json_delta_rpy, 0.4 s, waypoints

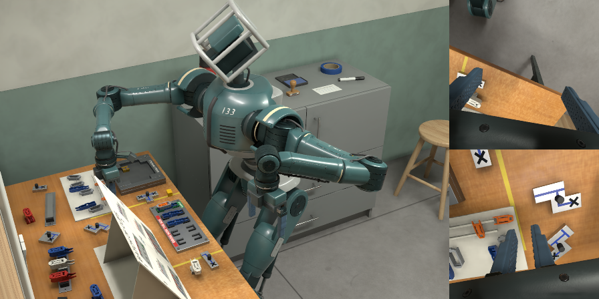R 467 -148 884, 0 1 -100, 20 98 1, 20. L 255 390 977, 0 0 -100, 0 100 0, 110. Base. Camera 1107 1306 1942, -53 -68 -50, -78 62 -2

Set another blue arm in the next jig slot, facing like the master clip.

{"right": {"position": {"x": 58.0, "y": -88.9, "z": -22.3}, "rotation": {"roll": -0.6, "pitch": -0.2, "yaw": 0.4}}}
